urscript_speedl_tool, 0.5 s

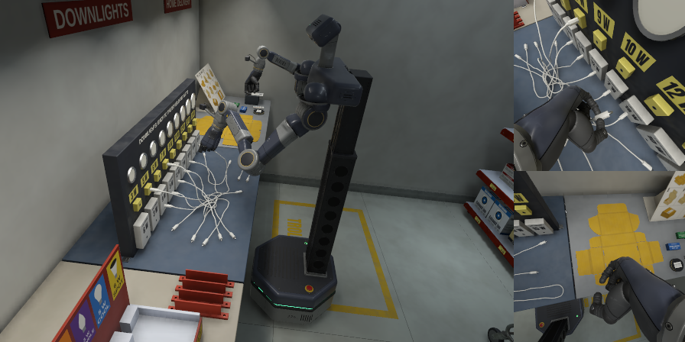R 21 548 1791, 23 82 -53, -65 53 54, 10, tips 17 29 106, 18 65 108, 6 43 75, -10 41 66, -21 39 59. L -203 697 1374, -30 80 52, 31 -43 85, 1, tips 18 -35 106, 18 -56 108, 7 -46 61, -10 -44 54, -22 -43 50. Base. Camera 850, 4 50 86, 100 -8 0

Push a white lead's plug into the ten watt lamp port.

speedl(in_tool([0.000, 0.000, 0.000, 0.00, 0.00, 0.00]), a=5) # right
rq_move(230) # right
set_thumb([0.000, 0.000, 0.000]) # right
set_index([0.000, 0.000, 0.000]) # right
set_middle([0.000, 0.000, 0.000]) # right
set_ring([0.000, 0.000, 0.000]) # right
set_little([0.000, 0.000, 0.000]) # right
speedl(in_tool([0.056, -0.066, -0.059, 0.02, 0.22, -0.46]), a=5) # left
rq_move(255) # left
set_thumb([0.000, 0.000, 0.000]) # left
set_index([0.000, 0.000, 0.000]) # left
set_middle([0.000, 0.000, 0.000]) # left
set_ring([0.000, 0.000, 0.002]) # left
set_little([0.000, 0.000, 0.000]) # left
set_base([0.000, 0.000, 0.000])
